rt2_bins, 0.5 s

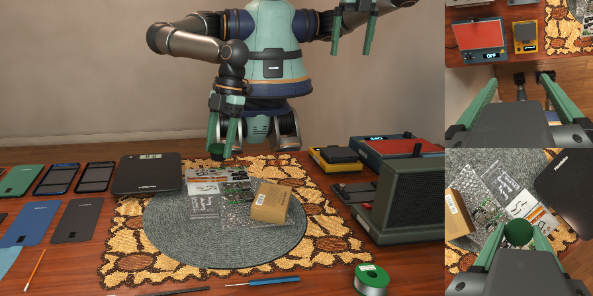R 574 -253 845, 17 -19 -97, -77 -64 -1, 49. L 442 120 1057, 0 0 -100, 0 -100 0, 80. Camera 1332 -350 1186, -91 13 -40, 14 99 1

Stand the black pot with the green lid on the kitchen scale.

0 107 38 127 128 128 77 108 128 128 128 128 128 128 0
